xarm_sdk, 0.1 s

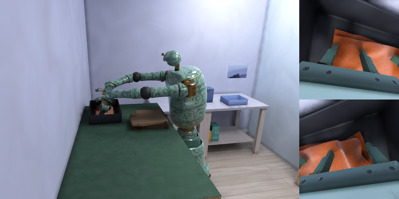R 756 -168 36, 42 15 -89, 2 -99 -16, 84. L 750 19 33, 42 -14 -89, 1 -99 16, 59. Base. Camera 696 1636 677, -20 -93 -30, -98 20 1
right.set_servo_cartesian([756.2, -168.1, 35.5, -170.1, -24.8, -3.3])
right.set_gripper_position(646)
left.set_servo_cartesian([750.3, 18.6, 33.3, 170.0, -24.7, 4.8])
left.set_gripper_position(455)
base.move(0.0, 0.0, 0.0)

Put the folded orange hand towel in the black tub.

right.set_servo_cartesian([756.2, -171.2, 35.5, -170.2, -24.8, -3.2])
left.set_servo_cartesian([750.4, 20.3, 31.9, 169.9, -24.6, 4.8])
left.set_gripper_position(457)
base.move(0.0, -0.2, 0.0)
